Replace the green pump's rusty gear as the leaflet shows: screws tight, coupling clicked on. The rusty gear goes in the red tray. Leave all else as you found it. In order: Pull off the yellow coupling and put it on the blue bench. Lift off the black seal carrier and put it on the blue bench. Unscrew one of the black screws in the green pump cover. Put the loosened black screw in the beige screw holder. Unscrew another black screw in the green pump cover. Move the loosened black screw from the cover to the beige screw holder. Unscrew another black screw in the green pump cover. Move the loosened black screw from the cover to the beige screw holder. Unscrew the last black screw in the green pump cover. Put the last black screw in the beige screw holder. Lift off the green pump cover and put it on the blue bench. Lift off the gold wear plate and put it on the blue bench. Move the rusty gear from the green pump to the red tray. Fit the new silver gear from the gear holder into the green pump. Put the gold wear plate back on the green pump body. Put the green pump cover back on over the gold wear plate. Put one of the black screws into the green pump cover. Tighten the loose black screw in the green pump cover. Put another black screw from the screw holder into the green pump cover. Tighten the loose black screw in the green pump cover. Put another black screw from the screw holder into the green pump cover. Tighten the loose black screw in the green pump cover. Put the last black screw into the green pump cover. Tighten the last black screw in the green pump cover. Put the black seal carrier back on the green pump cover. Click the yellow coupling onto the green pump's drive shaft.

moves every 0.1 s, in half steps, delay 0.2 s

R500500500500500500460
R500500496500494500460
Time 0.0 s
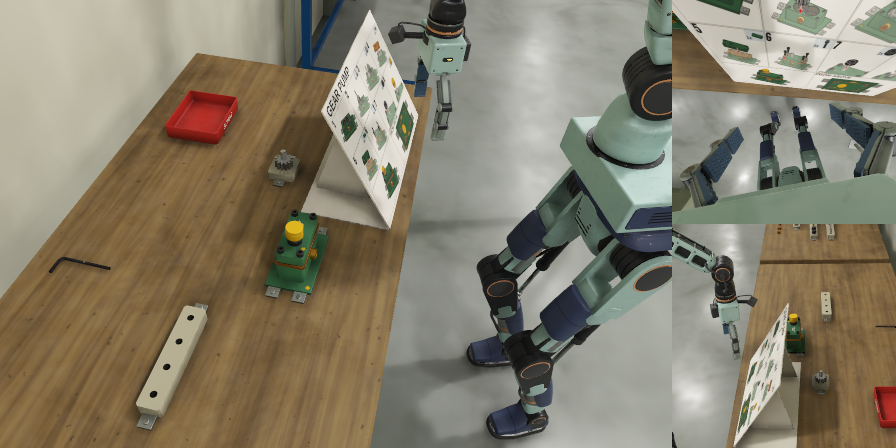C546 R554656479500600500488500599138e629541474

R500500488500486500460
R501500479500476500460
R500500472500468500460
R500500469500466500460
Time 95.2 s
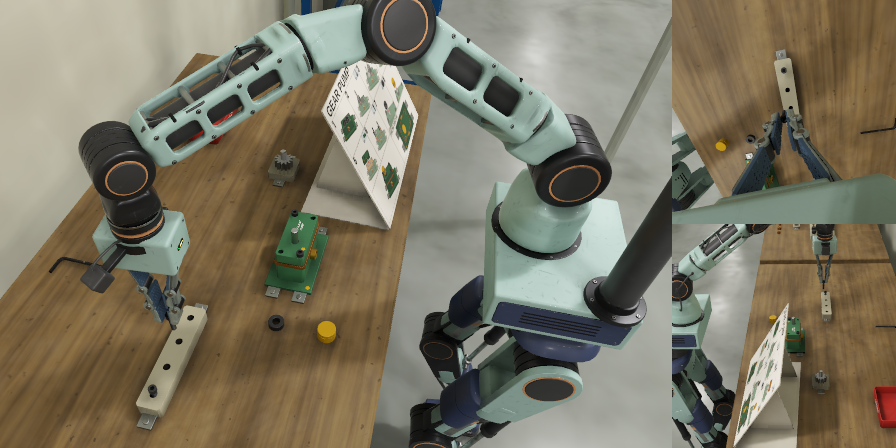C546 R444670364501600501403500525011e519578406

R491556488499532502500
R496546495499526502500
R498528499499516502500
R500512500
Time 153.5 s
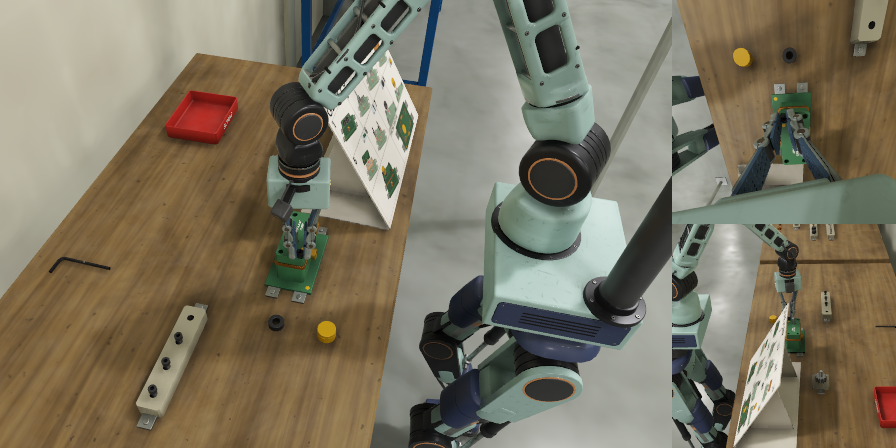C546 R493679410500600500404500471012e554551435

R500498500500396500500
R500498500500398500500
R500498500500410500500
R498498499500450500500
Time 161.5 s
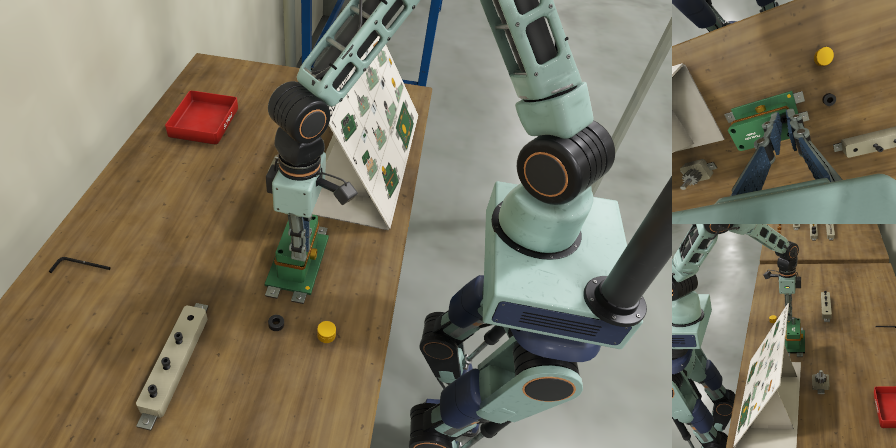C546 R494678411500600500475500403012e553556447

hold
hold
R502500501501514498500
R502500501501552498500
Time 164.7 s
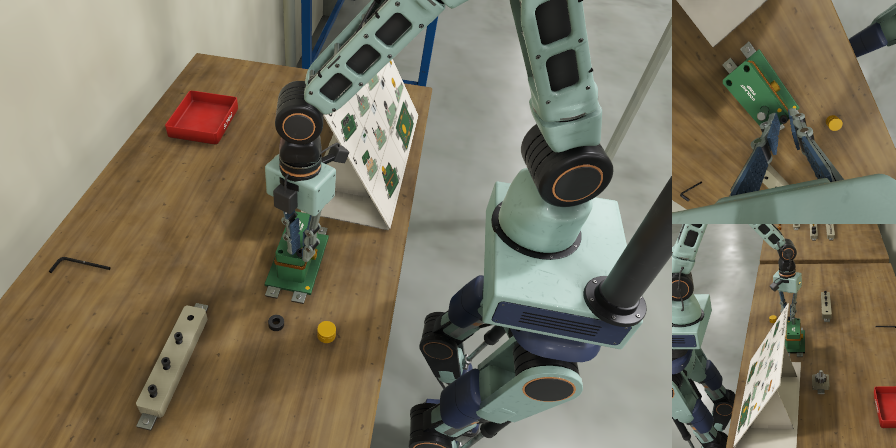C546 R493678410500600500577500437019e556546409

hold
R500500500500498500481
hold
hold
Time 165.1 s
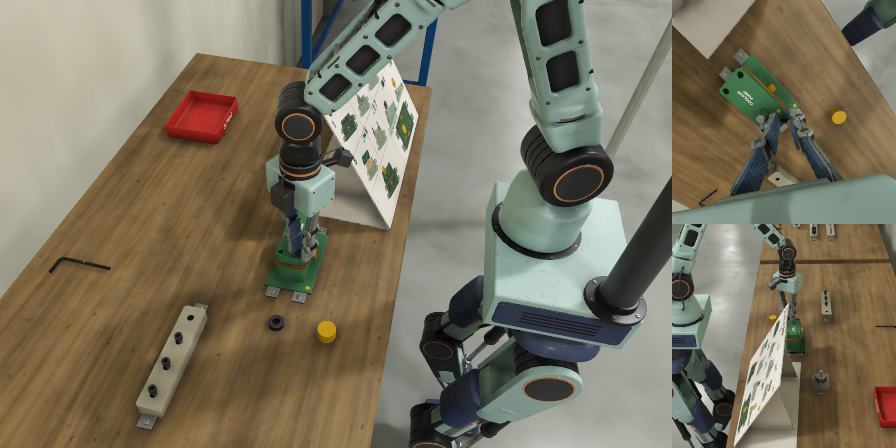C546 R493678410500600500576500435019e556546409

hold
hold
hold
R501500498500488500500
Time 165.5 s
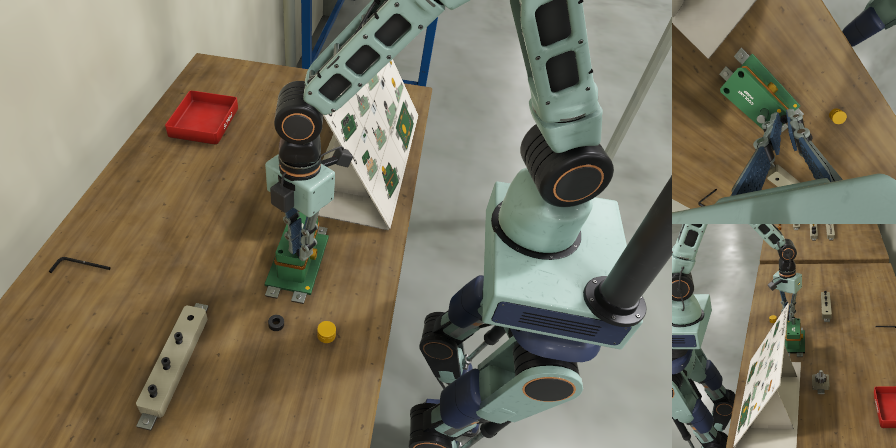C546 R493678411500600500576500435012e556546409

R501500498500448500500
R501500498500412500500
R501500498500398500500
R501500498501396498500
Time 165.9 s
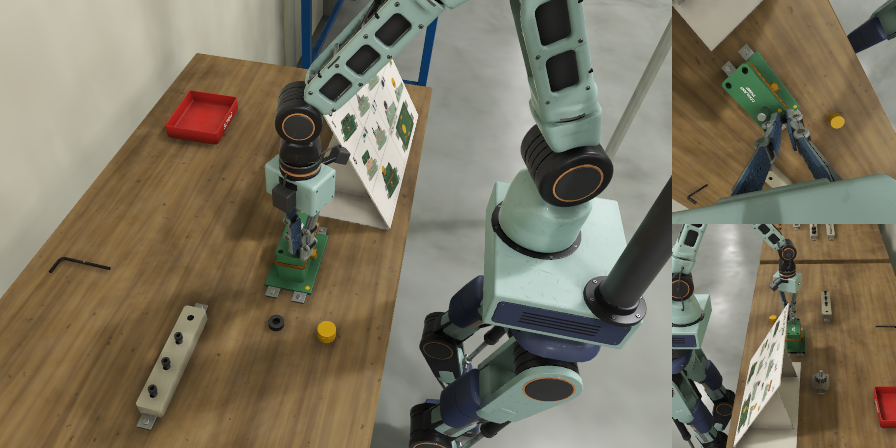C546 R493678411500600500590500457012e556546411

R502500497501394498500
R504500498500396500500
R504500498500396500500
R504498498501396498500
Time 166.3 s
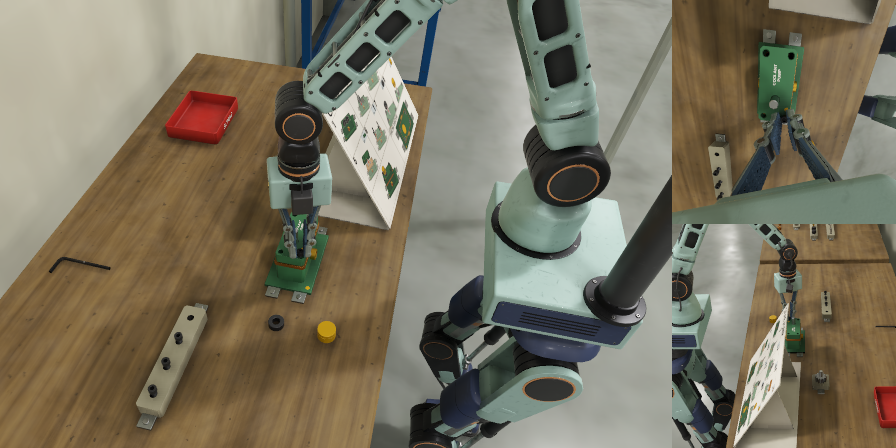C546 R493678411499600500591500542012e556546414

R505498499501396498500
R505498499501396498500
R505498499501394498500
R507498500501396498500e499504529
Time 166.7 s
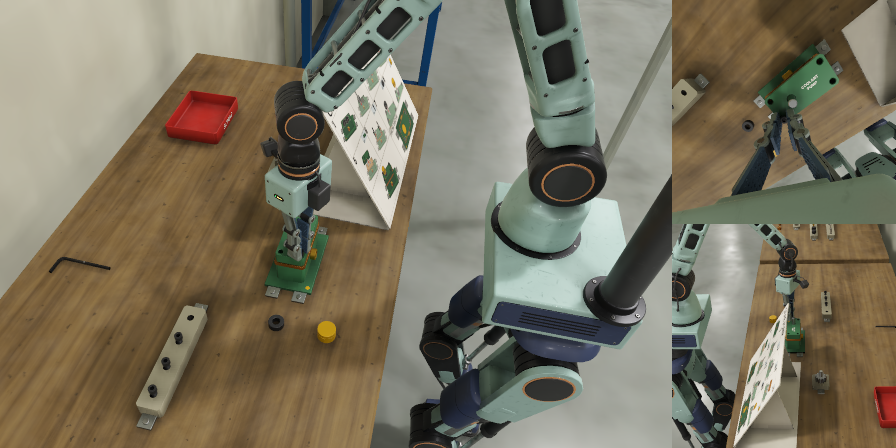C546 R493678411499600500543500590012e556546418

R507498500501398498500
R507498500501396498500
R506498501501394498500
R506498501503396499500
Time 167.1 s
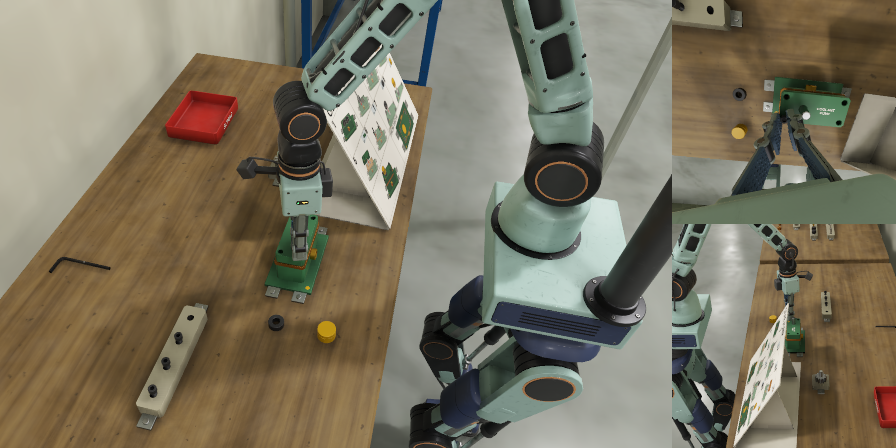C546 R493678410499600500457500590012e555547424

R506498501503394499500
R505498503503396499500
R505498503503396499500
R503498502503396499500
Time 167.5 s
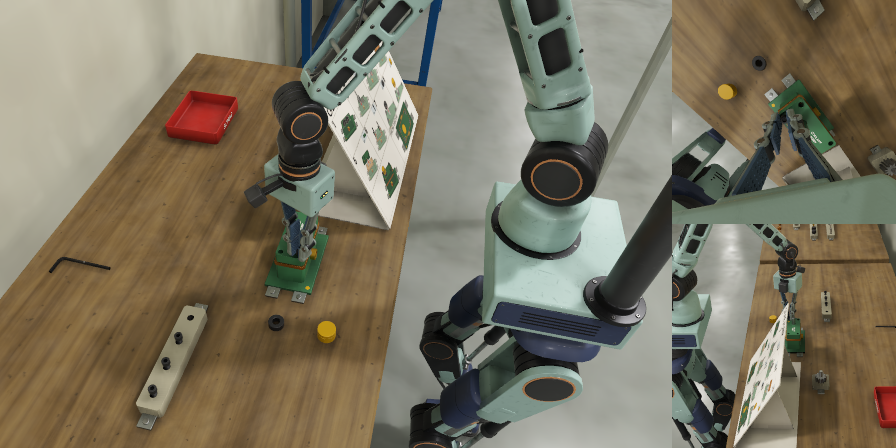C546 R493678410499600499406500533012e555549430

R503498502503396499500
R502496504500396500500
R501498503500396500500
R501498503500398500500e498518543
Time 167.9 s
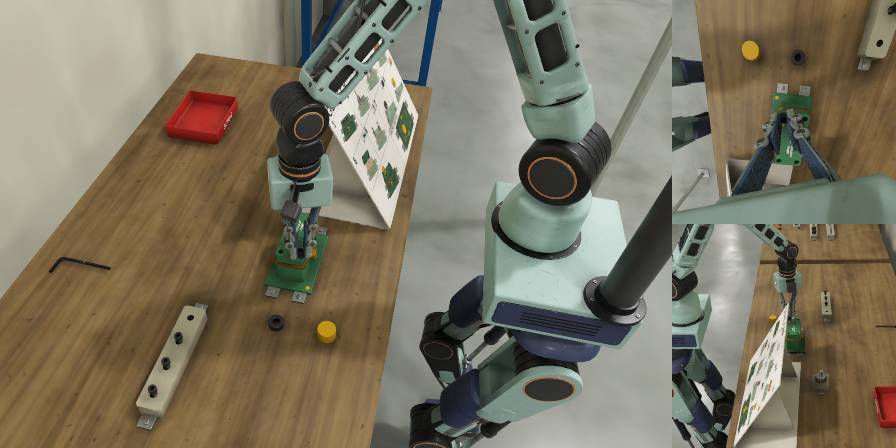C546 R493678410500600500406500465012e555551437

R500498500502396501500
R498498499502410501500
R500498500500450500500
R500500500
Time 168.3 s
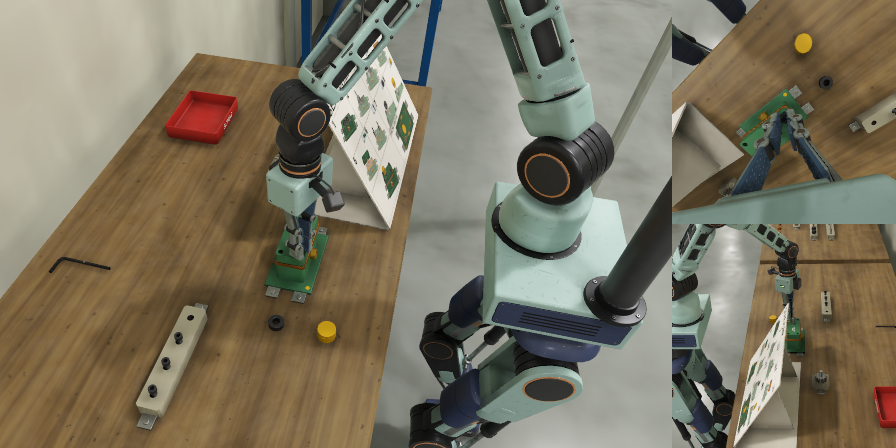C546 R493678411500600500464500407012e554554445

R500500500500498500500
hold
R500496500500504500500
R500482500500514500500
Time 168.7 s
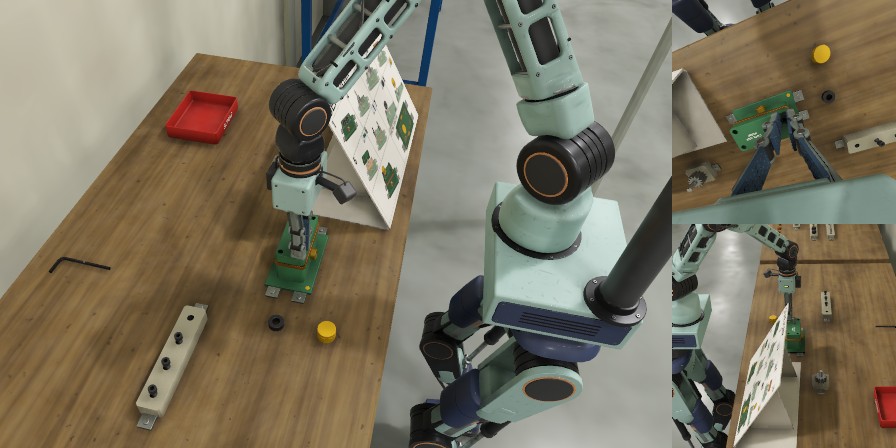C546 R493677411500600500471500404012e554555446

R500470500500522500500
R500464500500526500500
R498462499500528500500
R493460496498530499500
